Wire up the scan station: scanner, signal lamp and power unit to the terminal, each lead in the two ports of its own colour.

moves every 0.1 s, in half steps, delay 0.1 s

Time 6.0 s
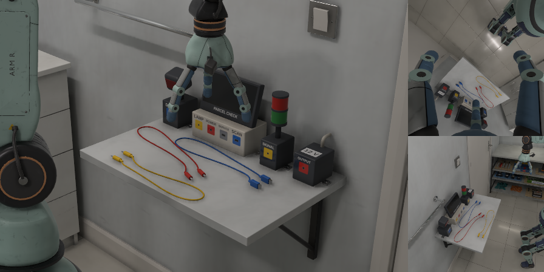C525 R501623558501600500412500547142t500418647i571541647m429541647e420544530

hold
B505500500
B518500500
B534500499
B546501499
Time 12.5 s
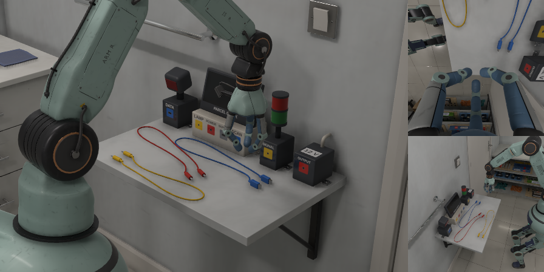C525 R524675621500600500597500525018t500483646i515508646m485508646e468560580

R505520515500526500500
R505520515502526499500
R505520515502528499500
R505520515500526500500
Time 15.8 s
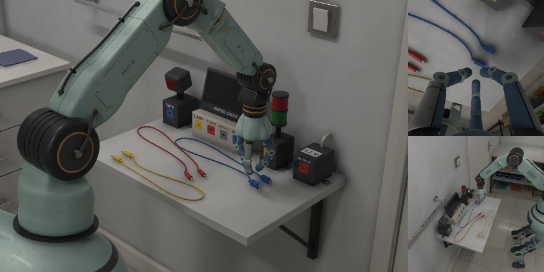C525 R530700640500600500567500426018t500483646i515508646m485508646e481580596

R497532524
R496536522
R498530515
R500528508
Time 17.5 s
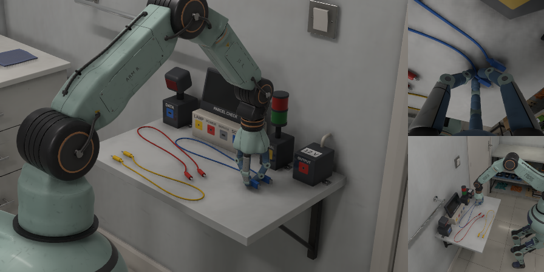C525 R529711645500600500567500426008t500491647i511506647m488506647e484589601

Rt500506499
Rt500506499
Rt500506500
Rt500503498i497497498m504498498
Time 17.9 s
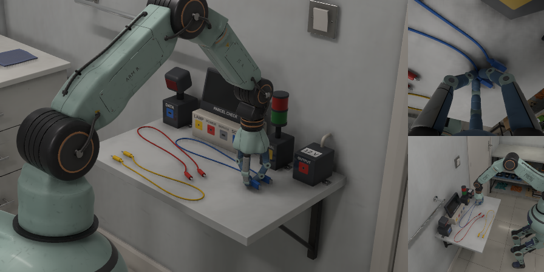C525 R529711645500600500567500426005t500496647i511509647m489507647e483589601

R501506497t500509495i489491494m512493494
Rt500514491i481487488m519489488
Rt500516490i479486486m520489487
hold
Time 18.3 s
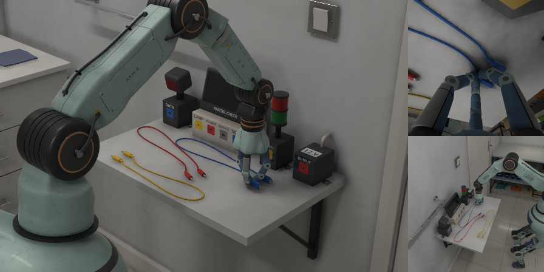C525 R529711645500600500567500426000t500497646i510507646m493503645e484589601

R502500499m518491488
R502494499
R500488500
R499482498i481487487
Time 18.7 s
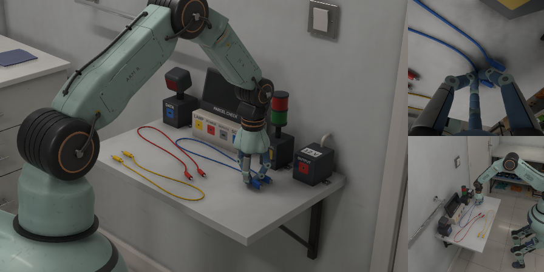C525 R529710645500600500567500426000t500497646i509507646m492500644e483588601

R499478498
R500476500
R500474500t500513492i484489489m517495490
R500482500t500511494i486490492m514496493
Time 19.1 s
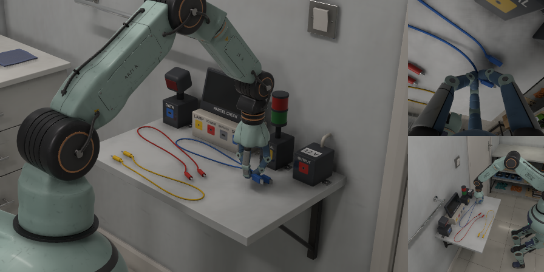C525 R529705645500600500567500426000t500497646i509507646m491501645e482585599

hold
R501498502
hold
hold
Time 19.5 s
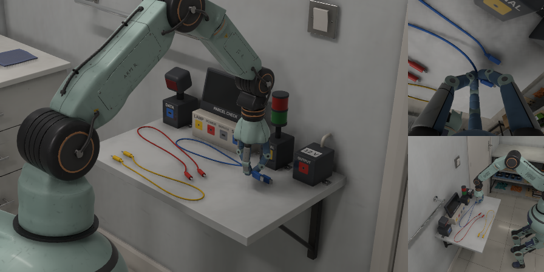C525 R529704645500600500567500426000t500496647i509507646m491501645e482585599

hold
R488490510500494500500
R477480522500486500500
R466474532502478499500
R459472538502472499500
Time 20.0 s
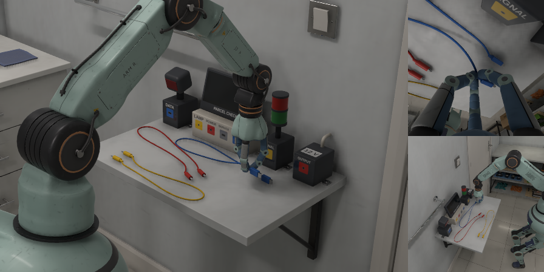C525 R526701648500600500572500431000t500496647i509507646m491501645e478582600

R456474535503468497500
R453478531506466494500
R454484527509466495500
R455486524511464495500
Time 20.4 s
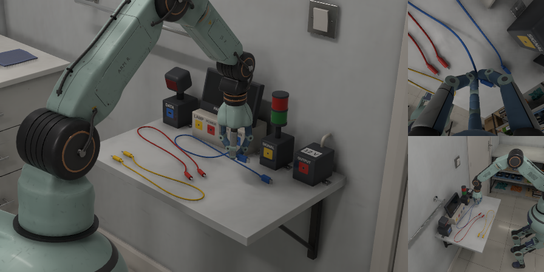C525 R516696656503600504587499450000t500496647i509507646m491501645e472577601

R455486524511464496500
R455486524510466497500
R455486524511466496500
R457488522512466498500
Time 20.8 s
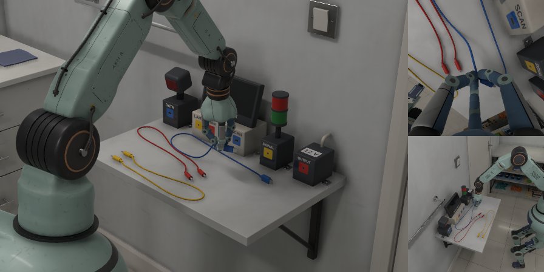C525 R506693661504599513597499475000t500496647i509507646m491501645e466573599

R457488524512466498500
R458488526514466498500t500513493i485490491m515496492
R456488528516468499500t500512493i486491491
R456490528517468501500
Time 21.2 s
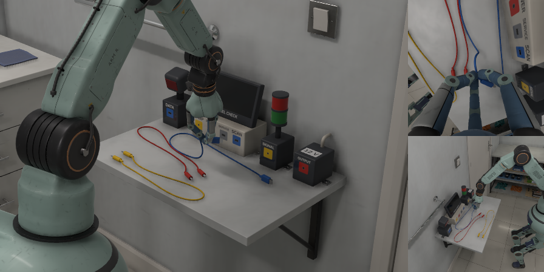C525 R497690667502597524600498500000t500497647i509507646m491501645e462569598

R460492531520468502500
R460494533522470504500
R461494535523472506500i485490491
R463496537525472507500
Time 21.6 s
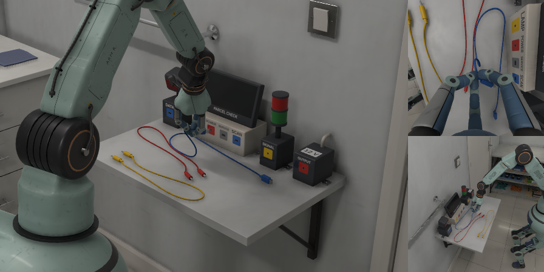C525 R487688674493593537597498522000t500497647i509507646m491501645e461569598

R466498538528474508500t500514491i483489488m517494490
R467498542530478509500t500516490i481488487m519493488
R469500541531480511500i480487486m520493488
R469504543531482513500t500516490
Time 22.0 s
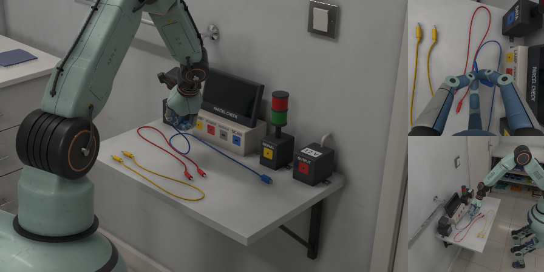C525 R479688683480583552592498539000t500497647i509507646m491501645e463572600

R474504544532484515500
R474506546532486515500
R477506547533488517500
R477508547533490517500
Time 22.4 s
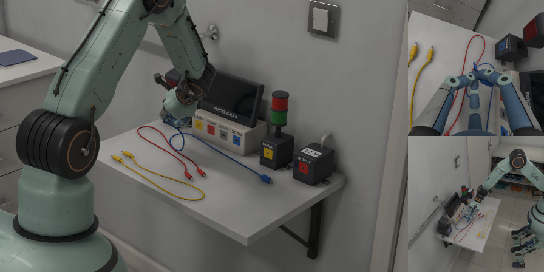C525 R473688693465566566587497549000t500497647i509507646m491501645e467580606

R479508546531490520500
R476510545531490520500
R477510547532490522500
R477510547530490522500
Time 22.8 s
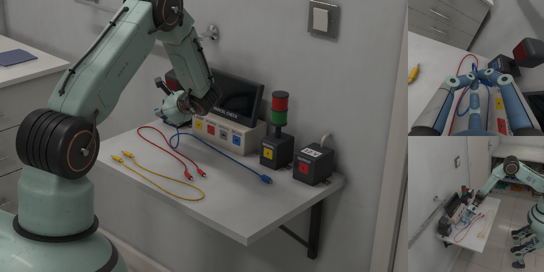C525 R467689703452544576584497555000t500497647i509507646m491501645e472594613

R477510547527490521500
R477512549525490521500
R478514551522490518500
R481516552517488514500
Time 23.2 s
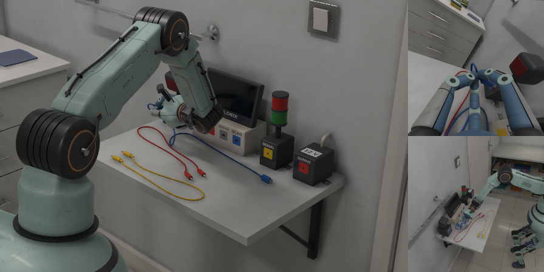C525 R462691714441520578579499561000t500497647i509507646m491501645e473611620

R485514545512488511500
R489510531506492506500
R495506516503498503500t500514492i483489489m517494491
Rt500511493i486491491m514496492
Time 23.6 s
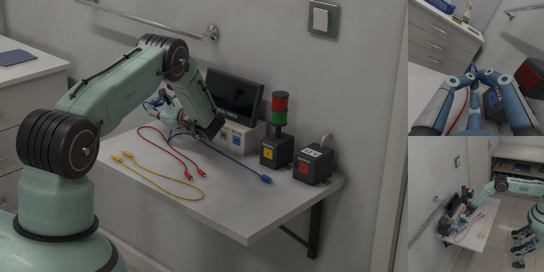C525 R459693723434511574574499567000t500497647i509507646m491501645e473623624

hold
Rm514496492
R500502500
R504512501502498499500
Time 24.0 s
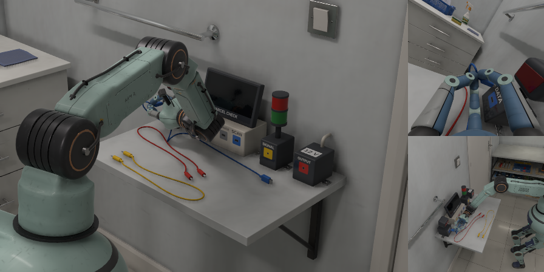C525 R459693723434510574575500566000t500497646i509507646m491501645e473623624

R508524500503498501500
R510530497503498501500
R510530499504498501500
R511528503
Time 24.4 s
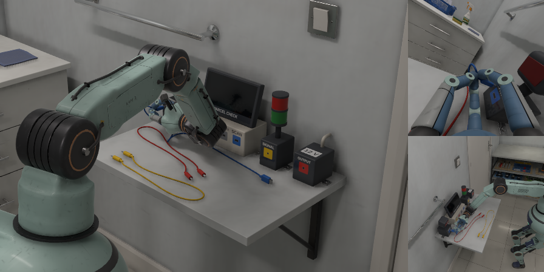C525 R460698722433508573574499568000t500497646i509507646m491501645e474631624

R512524505
R512518505
R510510505
R505504503
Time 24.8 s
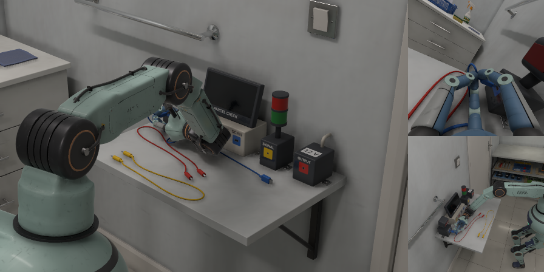C525 R463703723432508573573498568000t500497646i509507646m491501645e475637624

hold
Rt500513492i484490489m516495491
Rt500515491i482489488m518494490
R500502500503500501500t500516490i481487486m520493488
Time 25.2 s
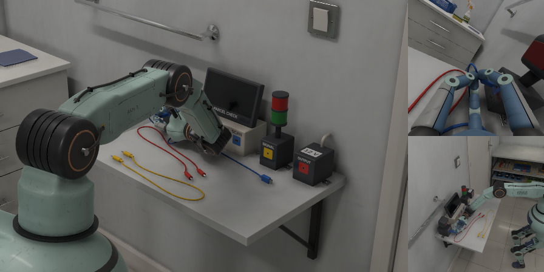C525 R463703724432508573573498568000t500497646i509507646m491501645e475637624

R501502502
R503504503
R503504503501498502500
R503504503
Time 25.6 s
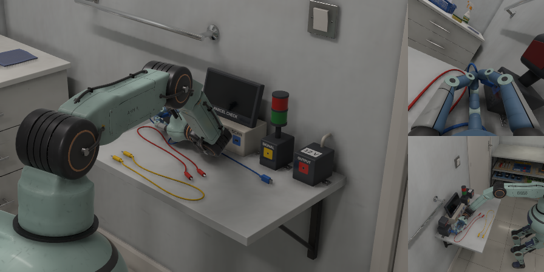C525 R463703724432507573573498568000t500497646i509507646m491501645e475639624

R504502505
R504502507
R504504505
R506502505
